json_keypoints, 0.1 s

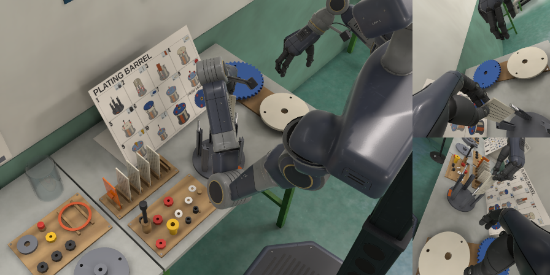R 363 -279 235, 0 0 -100, 47 88 0, 84, tips 15 -3 124, 24 96 125, 6 96 125, -10 40 66, -21 39 60. L 458 -41 247, 2 -4 -100, -33 94 -5, 0, tips 15 -39 124, 24 -55 126, 6 -53 126, -10 -42 58, -22 -41 53. Base. Camera -102 819 1331, 37 -50 -78, -79 -61 2
{"right": {"points": [363.2, -279.0, 355.2, 338.7, -324.1, 235.0, 387.9, -232.9, 235.4], "thumb": [15.1, -2.6, 124.4], "index": [23.9, 96.0, 125.2], "middle": [6.2, 96.1, 125.3], "ring": [-10.0, 40.2, 66.1], "little": [-21.4, 39.2, 59.7]}, "left": {"points": [455.4, -35.7, 366.8, 454.7, -31.3, 246.4, 461.3, -50.4, 247.4], "thumb": [15.2, -39.0, 124.5], "index": [24.0, -55.0, 125.8], "middle": [5.8, -53.5, 125.6], "ring": [-9.7, -41.9, 57.7], "little": [-21.6, -41.0, 52.6]}, "base": [0.0, 0.0, 0.000]}

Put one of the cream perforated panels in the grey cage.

{"right": {"points": [363.2, -278.9, 355.1, 338.7, -324.1, 234.9, 387.9, -232.8, 235.3], "thumb": [15.3, -2.9, 124.3], "index": [23.8, 95.8, 125.6], "middle": [5.9, 96.5, 125.3], "little": [-21.2, 39.2, 59.8]}, "left": {"points": [455.9, -35.5, 362.1, 455.0, -31.8, 241.7, 461.5, -50.7, 242.7], "thumb": [16.1, -46.5, 122.0], "index": [23.0, -51.0, 124.8], "middle": [5.6, -49.2, 123.6], "ring": [-9.8, -42.1, 57.4], "little": [-21.3, -41.0, 52.6]}, "base": [-0.2, 0.1, 0.000]}
